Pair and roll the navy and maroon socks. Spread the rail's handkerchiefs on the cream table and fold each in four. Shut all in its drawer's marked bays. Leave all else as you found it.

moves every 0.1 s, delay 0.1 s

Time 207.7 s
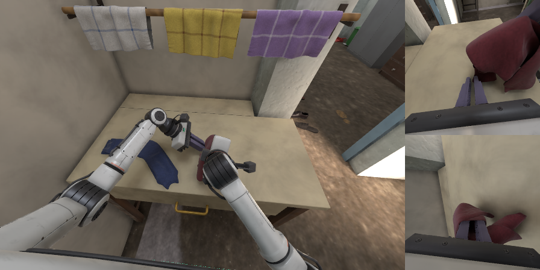C549 R512620338502569572472570434015e555609240 L509636347571570498497500400010e430594280 E506549

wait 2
R500500500500500500492
R500500500500500500492
R500500500499500500492
hold
R500500500500500500500
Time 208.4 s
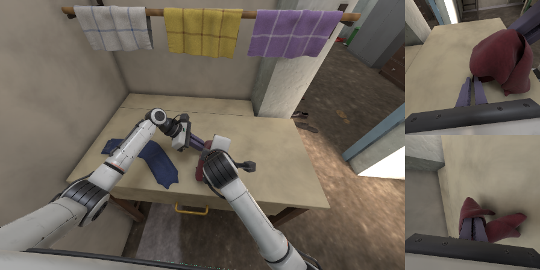C549 R512620338502570572472569433006e555609240 L509636347571570498497500400010e430594280 E506549

hold
hold
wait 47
L494494501500500501505
L487486502500499502511
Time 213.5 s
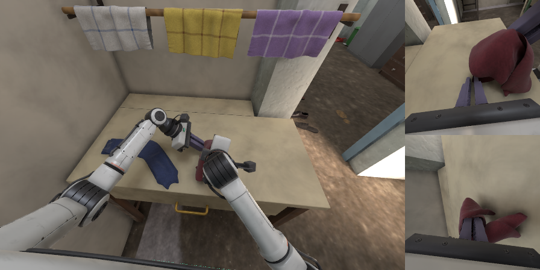C549 R512620338502569572472569434006e555609240 L509636347571570498497500400010e430594280 E506549

L481481504
L477481504500499501514
L473483505499497502500
L471484504499495504504
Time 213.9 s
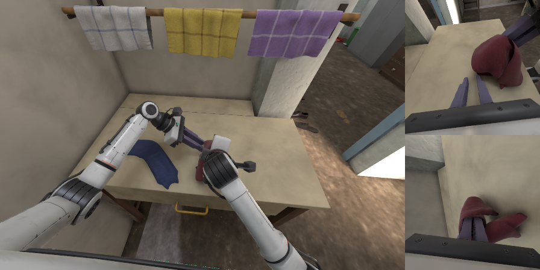C549 R512620338502570572472569434006e555609240 L501629348570572499499500400024e425593280 E506549

L467484502500494504500
L464486501500494504503
L462487499499494504500
L461488498499494504504
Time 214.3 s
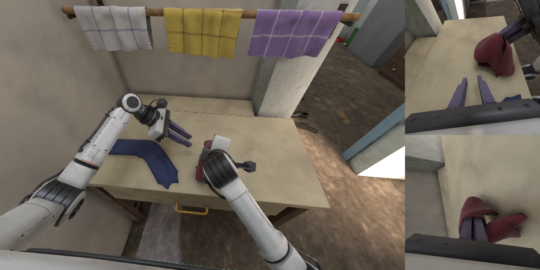C549 R512620338502570572472569434006e555609240 L487622349565576505508500400031e416591279 E506549

L461490497499494504500
L461492496499495504503
L462494495499495504500
L465496495500495503500
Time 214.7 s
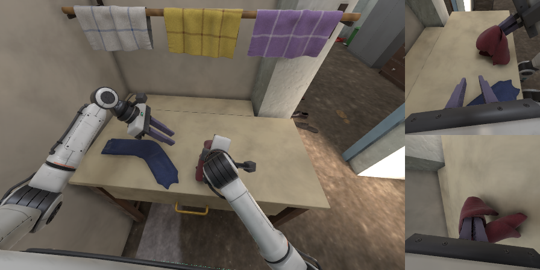C549 R512620338502570572472569434006e555609240 L470617348560580510517500401038e406588275 E506549

L469498495500496503500
L474499495499497502500
L485500497
L496500499500500501500
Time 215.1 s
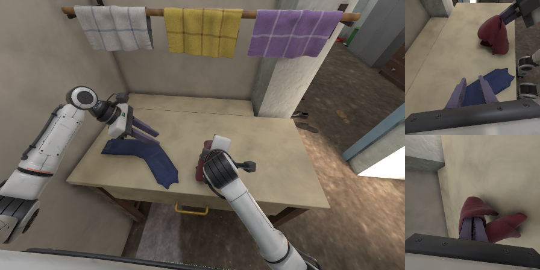C549 R512620338502570572472569434006e555609240 L456616346555582513523500403038e398587269 E506549

hold
hold
R502496510504499500500
R505493520509498501500e507501498
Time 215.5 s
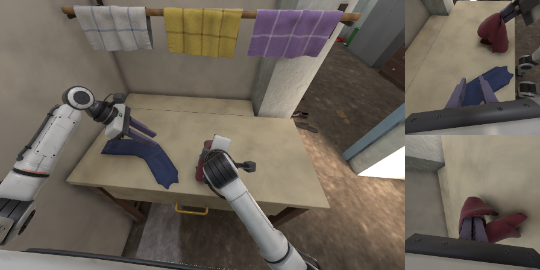C549 R512620338502570572472569434006e555609240 L455616346555583514523500403038e397586269 E506549

R506491523511497501500e505502494
R505489522511497501500
R505488521512497501500
R505487521512496500500
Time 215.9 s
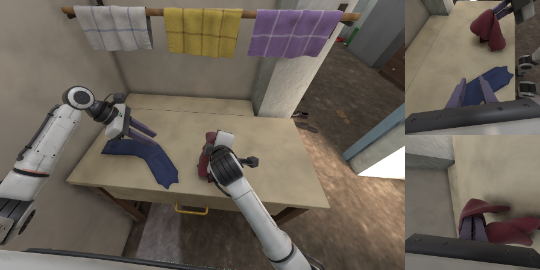C549 R515616347498558581474578443006e557609239 L455616346555583513523500403038e397586269 E506549

R505487520512496500500
R505485520512495501500
R505484518512495501500
R505484516512495500500e518498503
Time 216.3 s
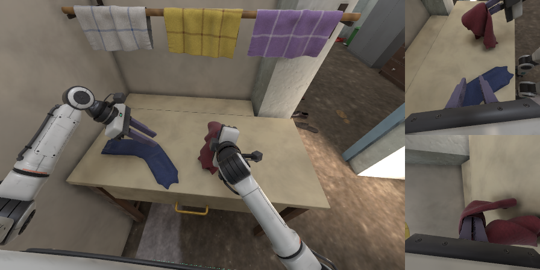C549 R517611356493543590477587457006e564609239 L455616346555583513523500403038e397586269 E506549

R504484514512495500500e518498503
R504483513512494500500
R504482511512494499500
R504483509512494499500
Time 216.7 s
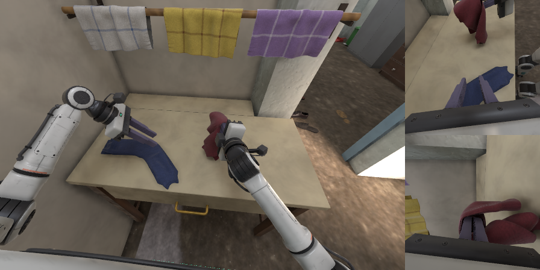C549 R519603363485526595480594472006e571608240 L455616346555583513523500403038e397586269 E506549

R503483508511494500500
R503483506511494500500e518495503
R503483504511493499500e518494502
R502483502511493499500e514496500
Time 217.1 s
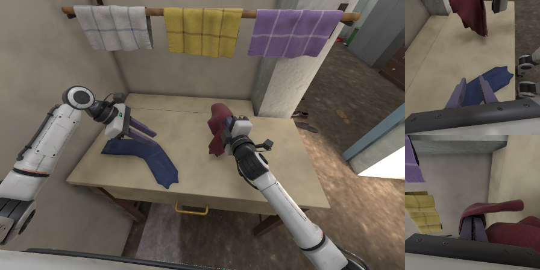C549 R520595366477509597482598487006e578607241 L455616346555583513523500403038e397586269 E506549

R502483501511493499500e511498498
R502485499510493498500e509498498
R501491499506495499500e505499498
R501497500e501500499
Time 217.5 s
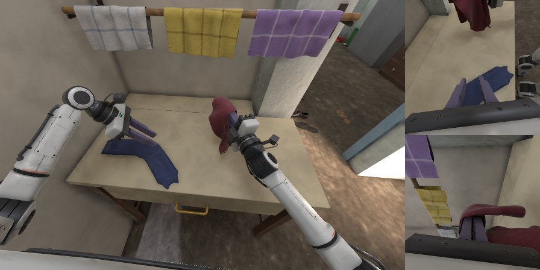C549 R521588367466494594485599501006e583605240 L455616346555583513523500403038e397586269 E506549

Re499500500
hold
hold
hold
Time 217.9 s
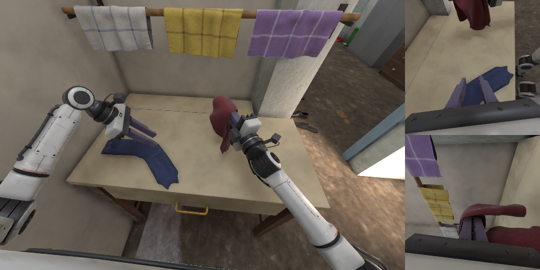C549 R522588367464493593485599502006e584605240 L455616346555583513523500403038e397586269 E506549

hold
hold
hold
hold
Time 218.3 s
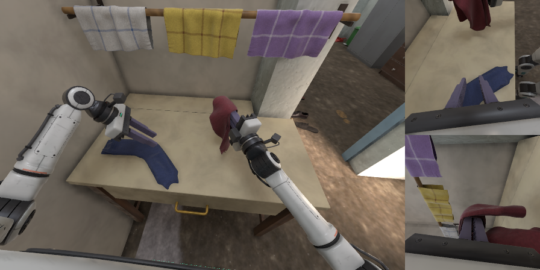C549 R522588367464493593485599502006e584605240 L455616346555583513523500403038e397586269 E506549

hold
hold
hold
hold
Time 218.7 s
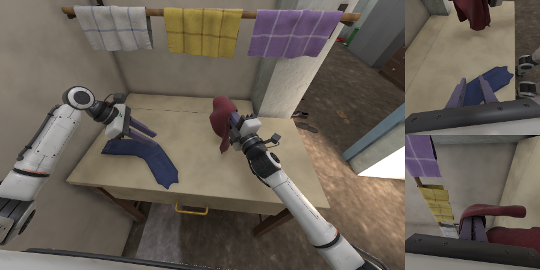C549 R522588367464493593485599502006e584605240 L455616346555583513523500403038e397586269 E506549

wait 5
R492500496
R484500492499500500500
R480500489
R479501488499500499500
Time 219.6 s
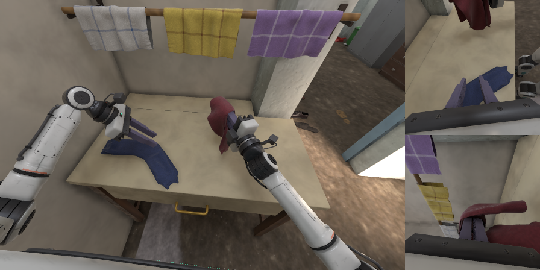C549 R518588365464493593485599502006e582606240 L455616346555583513523500403038e397586269 E506549

R479502488499500499500
R479501487498500499500
R481502487498500499500
R483502488
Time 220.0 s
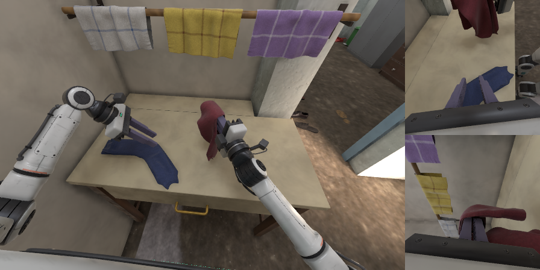C549 R509588360464496593487599499006e576608237 L455616346555583513523500403038e397586269 E506549

R486503490498499499500e496501498
R489503492e500500501
R494504495499500499500
R498504498
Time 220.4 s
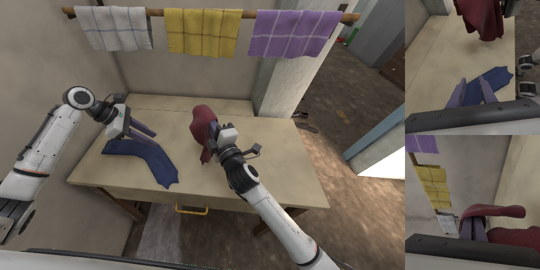C549 R503589355464499593488599497006e573609236 L455616346555583513523500403038e397586269 E506549

R503505499499501500500
R507508499
R510509499500501500500
R512510499500502500500
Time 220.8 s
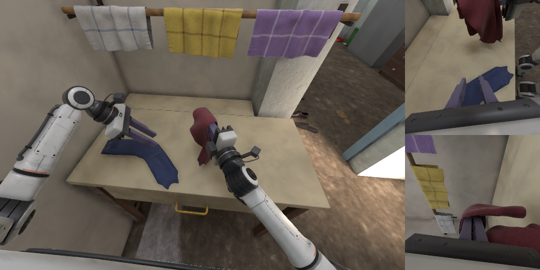C549 R503592354465500594488599496006e573609234 L455616346555583513523500403038e397586269 E506549

R515512498
R518512498500501500500
R521514499500502500500
R523514500
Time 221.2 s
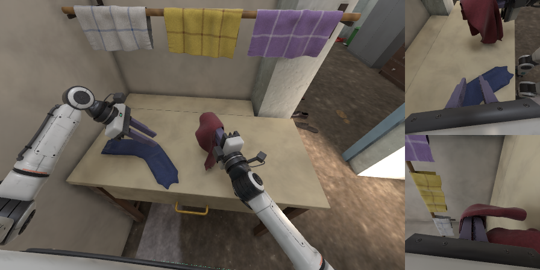C549 R510597353467500594488599496006e575610229 L455616346555583513523500403038e397586269 E506549

R524514499500501500500
R525514500500501500500
R526514500500502500500
R525513500
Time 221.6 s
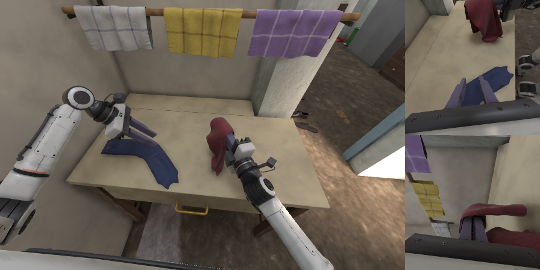C549 R520603353469500595488599496006e578610224 L455616346555583513523500403038e397586269 E506549

R523511501
R521509501500501500500
R512506500
R504502500
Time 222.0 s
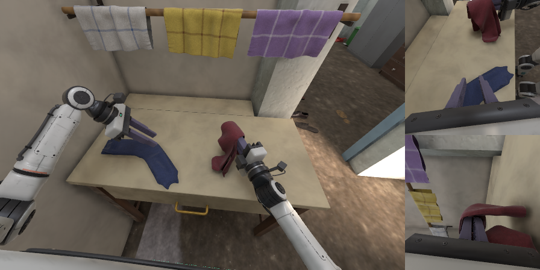C549 R531608353470500595488599496006e580610220 L455616346555583513523500403038e397586269 E506549

hold
hold
hold
hold
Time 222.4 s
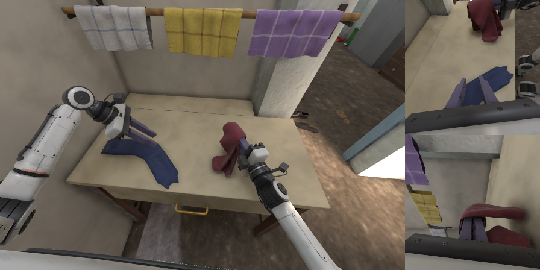C549 R532609353471500596488599496006e580610219 L455616346555583513523500403038e397586269 E506549

hold
hold
hold
hold
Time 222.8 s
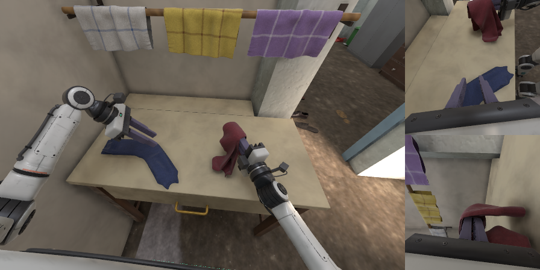C549 R532609353471500596488599496006e580610219 L455616346555583513523500403038e397586269 E506549

hold
hold
hold
R502498501503500492500
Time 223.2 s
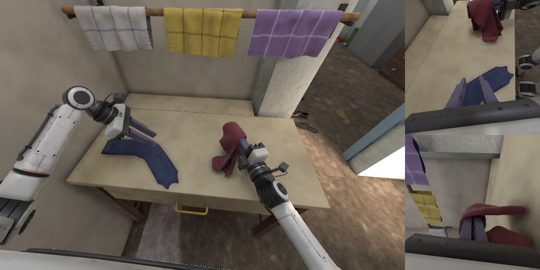C549 R532609353471500596488599496006e580610219 L455616346555583513523500403038e397586269 E506549

R504497501506501485500
R505496500507501483500
R505496500507501483500
R505496500507502483500
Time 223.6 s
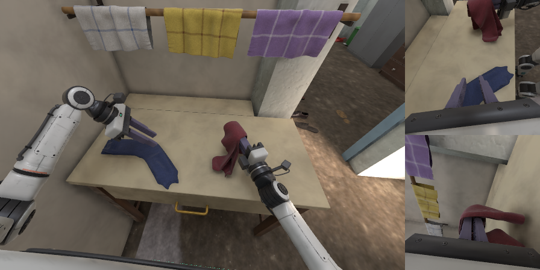C549 R533607354471498596506600503005e580610219 L455616346555583513523500403038e397586269 E506549

R504497500507502483500
R503497500506501483500
R504497500506501483500
R504496500507501483500
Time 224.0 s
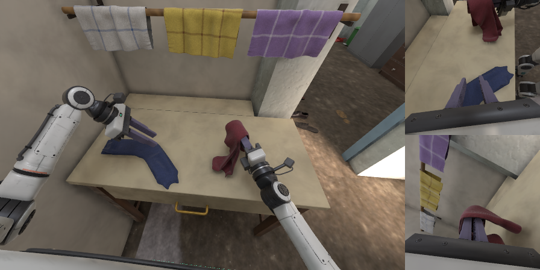C549 R535606354473496596532594513005e580610218 L455616346555583513523500403038e397586269 E506549

R503497500506501483500
R503498500506502483500
R503497500506502483500
R503498499506501483500
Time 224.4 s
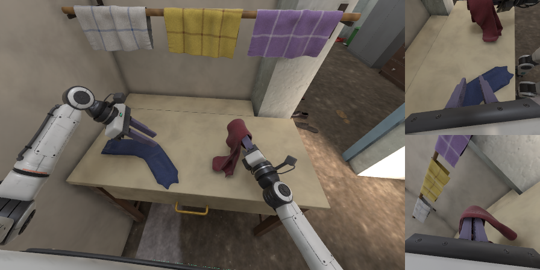C549 R537605354473494596556580520005e579610218 L455616346555583513523500403038e397586269 E506549

R503497500506501482500
R503499500506501482500
R503498500506501483500
R502499499506502483500
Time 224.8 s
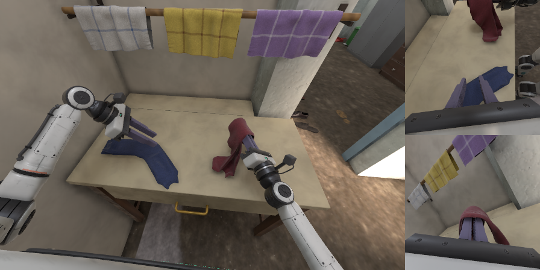C549 R538604354473492596576560526005e579610217 L455616346555583513523500403038e397586269 E506549

R502498499506502483500e501500499
R503498499505502483500e508498501
R503497500506501482500e499500499
R502499499505501482500
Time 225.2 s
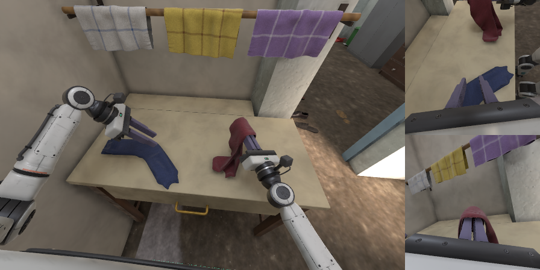C549 R539603353474491596589536527005e579610216 L455616346555583513523500403038e397586269 E506549

R503500500505502483500
R504499500505502483500
R504500500505502482500
R503499500505502483500
